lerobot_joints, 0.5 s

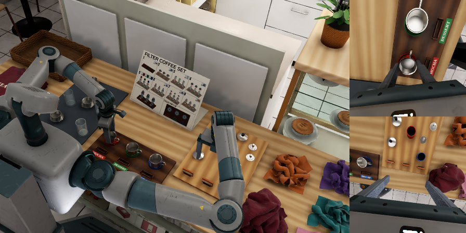R joints 106 86 -88 116 -81 105 -148, 428 -522 236, 0 0 -100, 0 -100 0, 128. L joints 91 21 -104 122 84 -78 28, 453 33 54, 0 0 -100, -96 -29 0, 59. Torso joints 652. Base. Camera -382 -718 1381, 61 29 -73, 46 -89 3
{"right_j1.pos": 105.7, "right_j2.pos": 85.6, "right_j3.pos": -88.3, "right_j4.pos": 116.3, "right_j5.pos": -81.0, "right_j6.pos": 104.9, "right_j7.pos": -148.1, "right_grip.pos": 100, "left_j1.pos": 91.5, "left_j2.pos": 20.8, "left_j3.pos": -104.2, "left_j4.pos": 121.6, "left_j5.pos": 83.9, "left_j6.pos": -77.6, "left_j7.pos": 27.9, "left_grip.pos": 46, "t1.pos": 651.7, "forward.pos": 0.0, "left.pos": 0.0, "turn_left.pos": 0.0}

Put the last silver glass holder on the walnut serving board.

{"right_j1.pos": 105.7, "right_j2.pos": 85.6, "right_j3.pos": -88.3, "right_j4.pos": 116.3, "right_j5.pos": -81.0, "right_j6.pos": 104.9, "right_j7.pos": -148.1, "right_grip.pos": 100, "left_j1.pos": 91.0, "left_j2.pos": 21.1, "left_j3.pos": -104.5, "left_j4.pos": 121.7, "left_j5.pos": 82.9, "left_j6.pos": -77.2, "left_j7.pos": 28.0, "left_grip.pos": 57, "t1.pos": 651.7, "forward.pos": -0.1, "left.pos": -0.1, "turn_left.pos": 0.0}
